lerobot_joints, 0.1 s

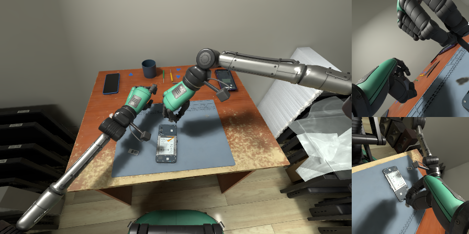R joints 90 33 -93 92 110 -62 -66, 460 -3 844, 10 -2 -99, -43 90 -6, 0, tips 13 38 125, 21 48 122, 4 54 123, -9 33 67, -19 34 62. L joints 13 29 -27 104 -3 -8 23, 582 95 825, 73 -26 -63, -52 38 -76, 10, tips 17 -29 107, 18 -65 108, 6 -43 74, -10 -40 66, -21 -40 60. Torso joints 218. Base. Head 0 44. Camera 148 0 1259, 60 0 -80, 0 -100 0
{"right_j1.pos": 89.9, "right_j2.pos": 32.8, "right_j3.pos": -92.7, "right_j4.pos": 92.4, "right_j5.pos": 110.2, "right_j6.pos": -61.9, "right_j7.pos": -65.9, "right_grip.pos": 0, "right_thumb_x.pos": 12.9, "right_thumb_y.pos": 38.1, "right_thumb_z.pos": 124.5, "right_index_x.pos": 20.6, "right_index_y.pos": 48.1, "right_index_z.pos": 122.5, "right_middle_x.pos": 4.1, "right_middle_y.pos": 53.9, "right_middle_z.pos": 122.6, "right_ring_x.pos": -8.8, "right_ring_y.pos": 32.6, "right_ring_z.pos": 67.2, "right_little_x.pos": -19.3, "right_little_y.pos": 34.1, "right_little_z.pos": 62.4, "left_j1.pos": 13.2, "left_j2.pos": 28.9, "left_j3.pos": -26.6, "left_j4.pos": 104.2, "left_j5.pos": -3.4, "left_j6.pos": -7.7, "left_j7.pos": 22.9, "left_grip.pos": 11, "left_thumb_x.pos": 17.3, "left_thumb_y.pos": -28.9, "left_thumb_z.pos": 106.6, "left_index_x.pos": 17.7, "left_index_y.pos": -65.4, "left_index_z.pos": 108.1, "left_middle_x.pos": 5.9, "left_middle_y.pos": -43.2, "left_middle_z.pos": 73.9, "left_ring_x.pos": -9.7, "left_ring_y.pos": -39.9, "left_ring_z.pos": 65.8, "left_little_x.pos": -20.9, "left_little_y.pos": -39.5, "left_little_z.pos": 59.5, "t1.pos": 218.0, "forward.pos": 0.0, "left.pos": 0.0, "turn_left.pos": 0.0, "pan.pos": 0.1, "tilt.pos": 43.9}

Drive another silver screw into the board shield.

{"right_j1.pos": 90.2, "right_j2.pos": 34.4, "right_j3.pos": -93.6, "right_j4.pos": 95.4, "right_j5.pos": 106.8, "right_j6.pos": -57.5, "right_j7.pos": -57.0, "right_grip.pos": 0, "right_thumb_x.pos": 11.0, "right_thumb_y.pos": 46.1, "right_thumb_z.pos": 121.7, "right_index_x.pos": 20.3, "right_index_y.pos": 46.6, "right_index_z.pos": 122.0, "right_middle_x.pos": 4.7, "right_middle_y.pos": 49.0, "right_middle_z.pos": 120.3, "right_ring_x.pos": -9.0, "right_ring_y.pos": 32.6, "right_ring_z.pos": 66.8, "right_little_x.pos": -18.3, "right_little_y.pos": 34.2, "right_little_z.pos": 62.6, "left_j1.pos": 13.2, "left_j2.pos": 28.9, "left_j3.pos": -26.6, "left_j4.pos": 104.1, "left_j5.pos": -3.4, "left_j6.pos": -7.7, "left_j7.pos": 22.9, "left_grip.pos": 11, "left_thumb_x.pos": 17.3, "left_thumb_y.pos": -28.4, "left_thumb_z.pos": 106.8, "left_index_x.pos": 17.8, "left_index_y.pos": -64.7, "left_index_z.pos": 108.0, "left_middle_x.pos": 5.8, "left_middle_y.pos": -43.3, "left_middle_z.pos": 74.1, "left_ring_x.pos": -9.7, "left_ring_y.pos": -40.3, "left_ring_z.pos": 65.1, "left_little_x.pos": -20.7, "left_little_y.pos": -39.5, "left_little_z.pos": 59.7, "t1.pos": 217.8, "forward.pos": 0.0, "left.pos": 0.1, "turn_left.pos": 0.0, "pan.pos": 0.2, "tilt.pos": 43.9}
